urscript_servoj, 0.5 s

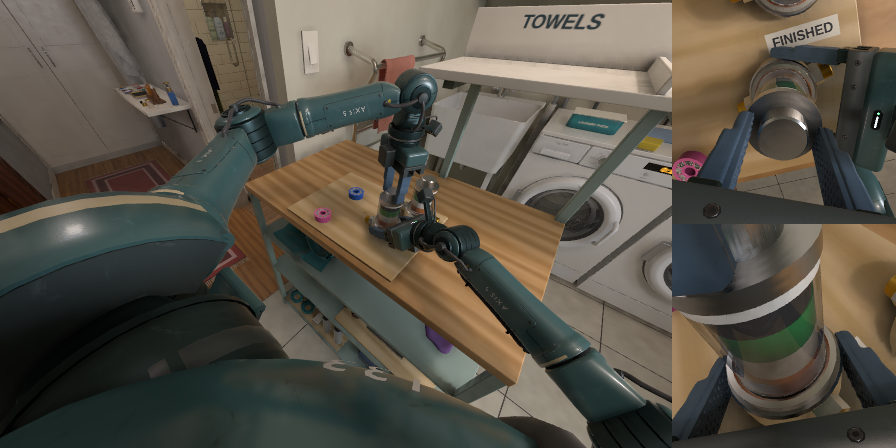R joints 57 -5 -71 67 -120 35 -12, 512 252 29, 29 83 -49, 95 -32 1, 77. L joints 91 45 -79 88 -90 101 12, 512 251 137, 0 0 -100, -51 -86 0, 47. Torso joints 355. Base. Camera 92 56 439, 55 49 -68, 67 -74 0
servoj([0.9871, -0.0844, -1.2314, 1.1780, -2.0881, 0.6025, -0.2008]) # right
rq_move(77) # right
servoj([1.5807, 0.7928, -1.3809, 1.5387, -1.5713, 1.7674, 0.2152]) # left
rq_move(146) # left
set_torso([0.355])
set_base([0.000, 0.000, 0.0000])

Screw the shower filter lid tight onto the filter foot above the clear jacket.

servoj([0.9859, -0.0808, -1.2304, 1.1861, -2.0929, 0.6000, -0.1977]) # right
rq_move(99) # right
servoj([1.5780, 0.7976, -1.3776, 1.5432, -1.5714, 1.7607, 0.2338]) # left
rq_move(239) # left
